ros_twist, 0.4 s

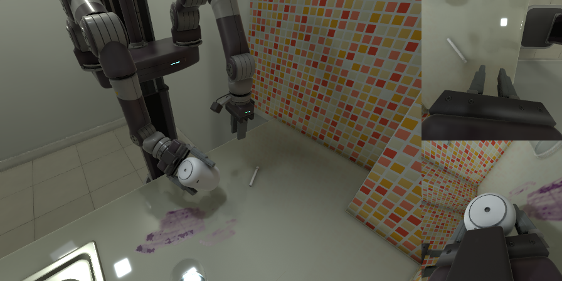R 600 -110 105, 89 33 -31, 5 -74 -67, 84. L 520 94 116, -1 1 -100, -98 18 1, 30. Camera 946 -288 552, -65 41 -63, 57 82 -6

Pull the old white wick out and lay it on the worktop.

right_twist: {linear: {x: -0.111, y: 0.023, z: 0.006}, angular: {x: 1.11, y: -0.04, z: -0.09}}
right_gripper: {position: 0.073}
left_twist: {linear: {x: -0.008, y: -0.070, z: -0.014}, angular: {x: 0.00, y: -0.01, z: 0.11}}
left_gripper: {position: 0.030}
